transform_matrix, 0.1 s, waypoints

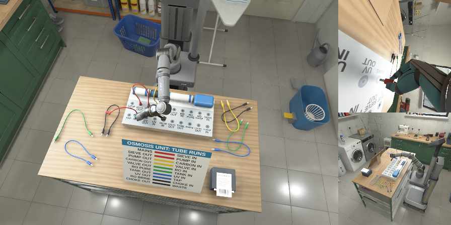R 552 -138 85, -50 -48 -72, 70 -72 0, 3, tips 15 28 104, 13 49 106, 6 38 52. Base. Camera 1069 100 1191, -45 -4 -89, -14 99 2
matrix: 0.515 0.698 -0.498 0.552 0.503 -0.716 -0.484 -0.138 -0.694 -0.001 -0.720 0.085; gripper: 0.003; thumb: 0.015 0.028 0.104; index: 0.013 0.049 0.106; middle: 0.006 0.038 0.052
base: 0.000 0.000 0.000

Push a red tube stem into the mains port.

matrix: 0.519 0.697 -0.495 0.551 0.503 -0.717 -0.483 -0.140 -0.691 0.002 -0.722 0.079; gripper: 0.000; thumb: 0.016 0.040 0.101; index: 0.015 0.037 0.102
